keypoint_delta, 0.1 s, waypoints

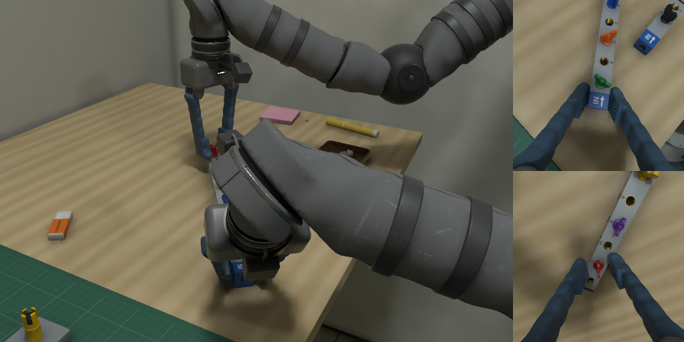R -72 362 802, 0 100 -1, -71 0 -70, 29. L -12 387 487, -11 81 57, 98 0 19, 24. Camera 1207, 1 46 89, 100 -1 0

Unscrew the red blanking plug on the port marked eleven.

R500500499514499462486499540 L500500500476500496523500505
